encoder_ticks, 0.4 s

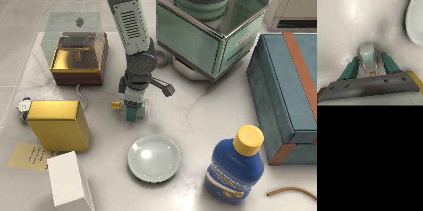R joints -5 53 6 136 46 -17 17, 316 5 27, 8 -11 -99, 80 60 0, 67. Camera 633 418 738, -42 -41 -81, -71 71 1
1987,2646,2120,3592,2571,1857,2240,67

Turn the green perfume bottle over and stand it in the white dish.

2100,2653,2123,3525,2509,2102,2185,67
